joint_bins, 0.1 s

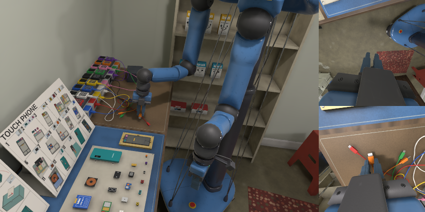R joints -25 -2 104 -2 -101 -47, 402 -75 45, 4 -1 -100, 95 -31 4, 15. L joints 46 2 113 0 -115 -92, 324 468 112, 0 0 -100, -72 -70 0, 13. Torso joints 786. Base. Camera 656 936 792, -28 -78 -55, -96 28 8

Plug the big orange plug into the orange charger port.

140 127 140 129 115 126 0 128 128 128 128 128 128 36 128 128 128 128
